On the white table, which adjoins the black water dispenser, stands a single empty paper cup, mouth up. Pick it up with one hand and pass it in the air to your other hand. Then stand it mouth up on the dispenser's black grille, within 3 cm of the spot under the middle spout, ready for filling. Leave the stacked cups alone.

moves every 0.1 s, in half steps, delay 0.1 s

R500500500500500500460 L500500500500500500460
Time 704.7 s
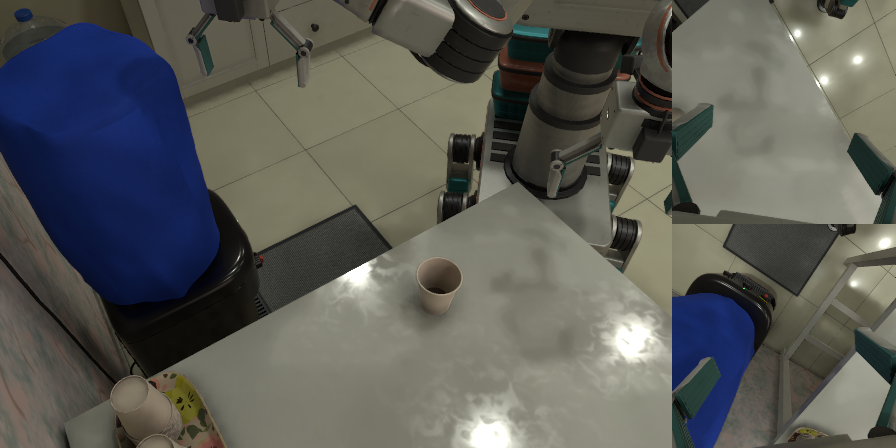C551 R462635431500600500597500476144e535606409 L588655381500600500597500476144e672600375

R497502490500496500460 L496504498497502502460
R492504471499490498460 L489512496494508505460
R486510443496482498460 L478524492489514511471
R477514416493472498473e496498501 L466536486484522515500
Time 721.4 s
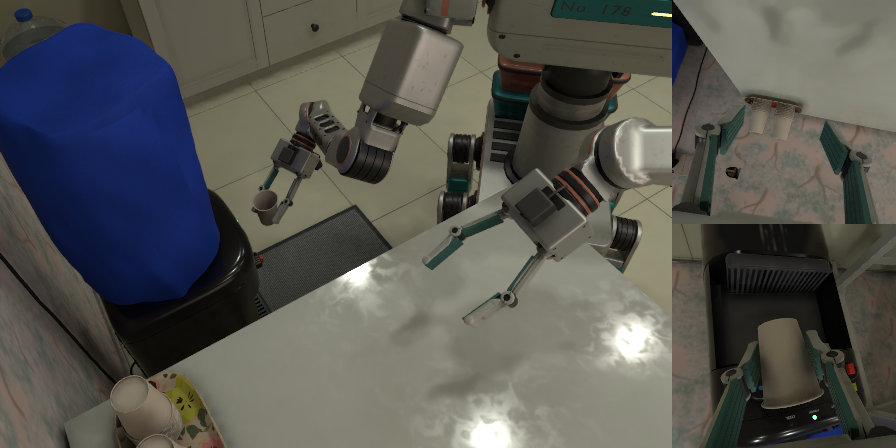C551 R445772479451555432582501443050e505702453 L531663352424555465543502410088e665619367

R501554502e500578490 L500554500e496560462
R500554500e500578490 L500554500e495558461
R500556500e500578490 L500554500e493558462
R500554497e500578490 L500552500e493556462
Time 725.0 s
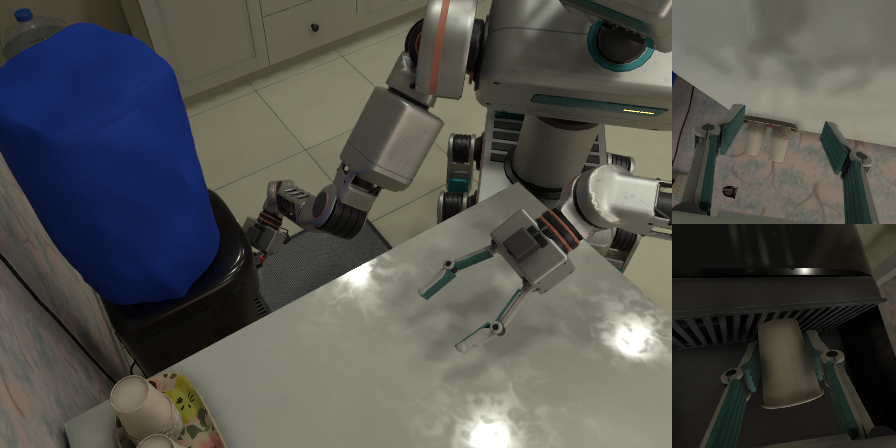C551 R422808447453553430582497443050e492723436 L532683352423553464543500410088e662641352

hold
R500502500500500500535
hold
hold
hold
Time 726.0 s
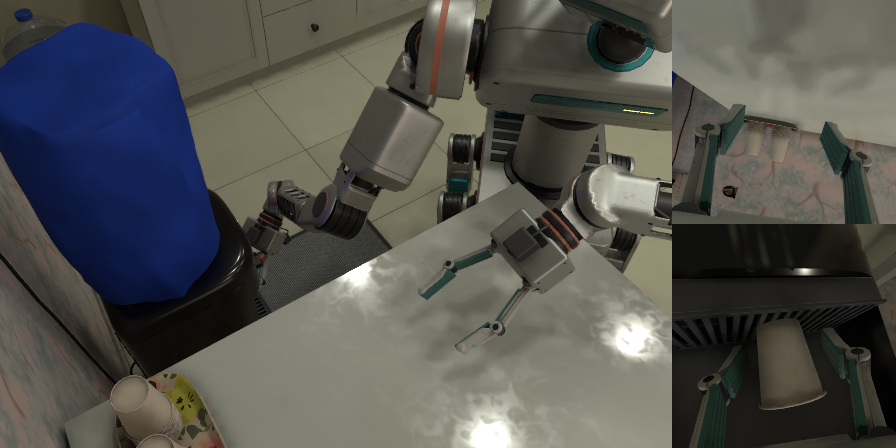C551 R423808447453553430582497443085e492723436 L532683352423553464543500410088e662641352

R535486551
R547480570
R557476585
R559474588
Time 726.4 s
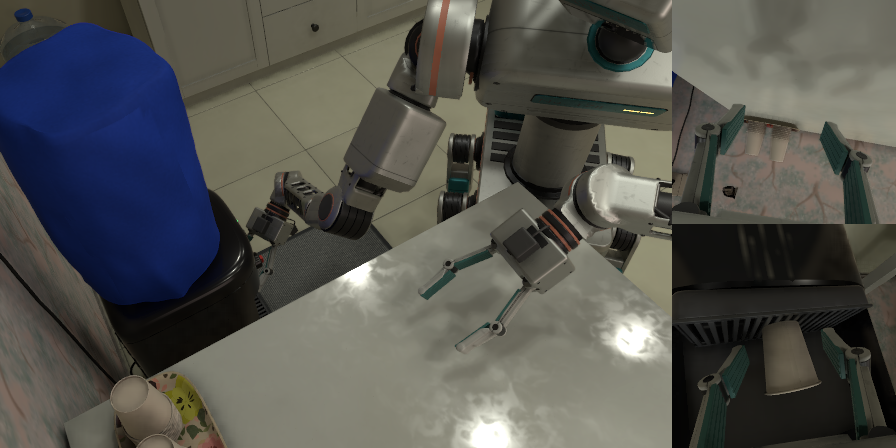C551 R427806453453553430582497443085e494726438 L532683352423553464543500410088e662641352

R554478579
R542482564
R526490540
hold
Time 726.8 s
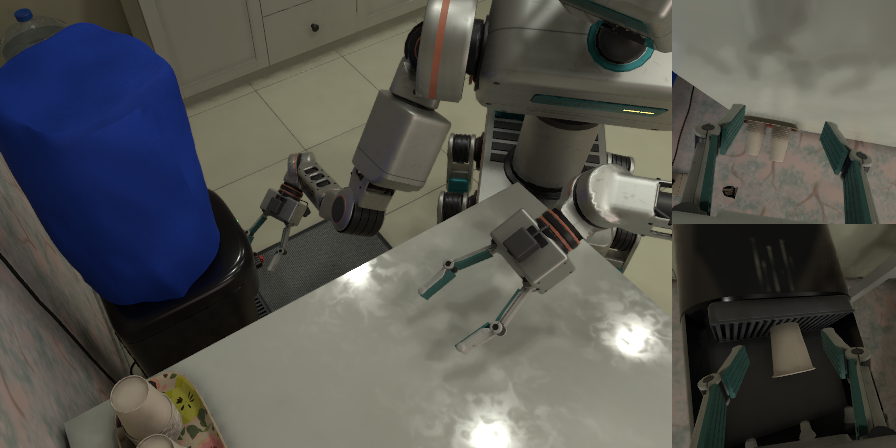C551 R436802467453553430582498443085e501732443 L532683352423553464543500410088e662641352

R505498506
hold
hold
hold
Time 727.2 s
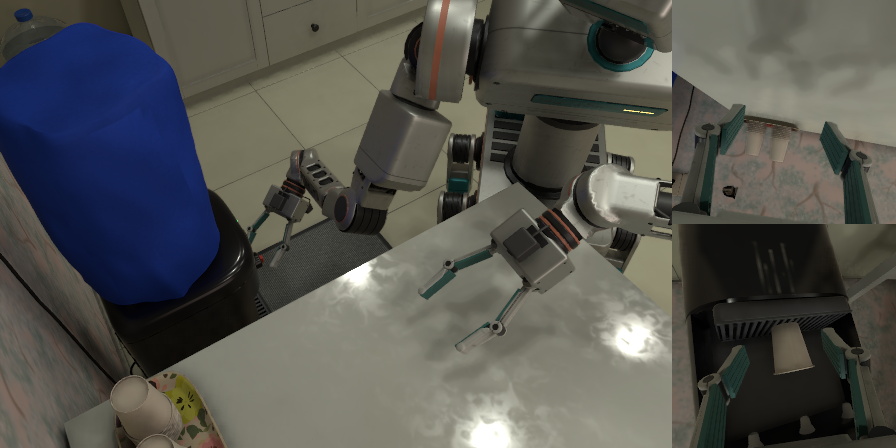C551 R437802468452553430582498443085e502733445 L532683352423553464543500410088e662641352

hold
hold
hold
hold
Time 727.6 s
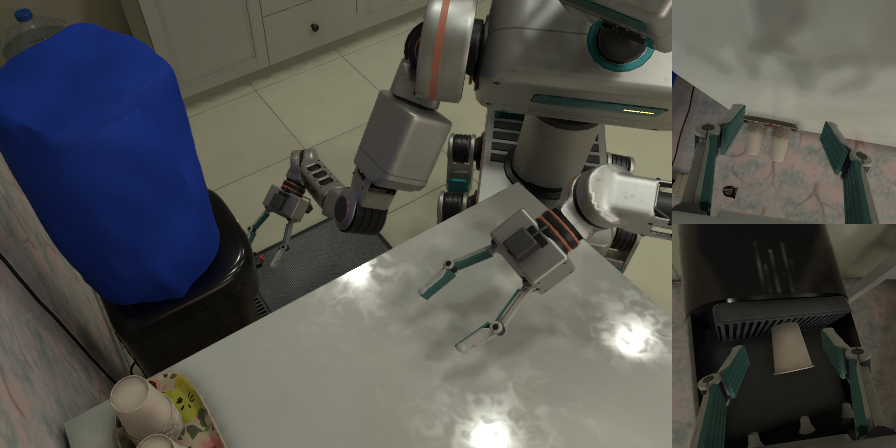C551 R437802468453553430582498443085e502733445 L532683352423553464543500410088e662641352

hold
hold
hold
hold
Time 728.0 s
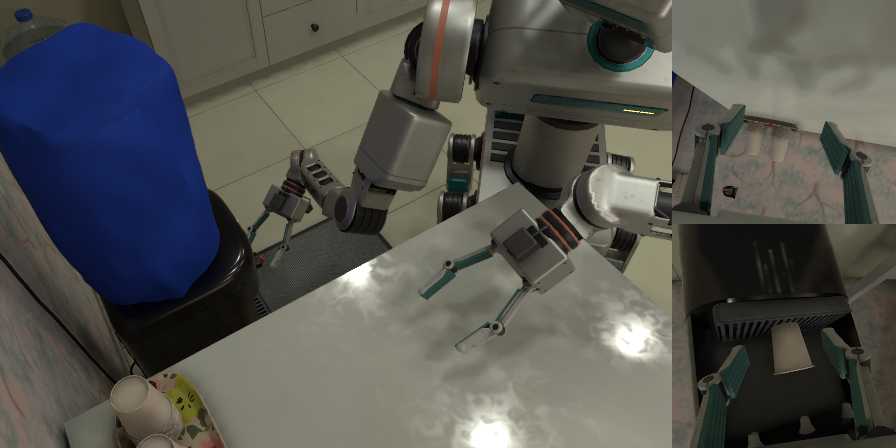C551 R437802468453553430582497443085e502733445 L532683352423553464543500410088e662641352

done
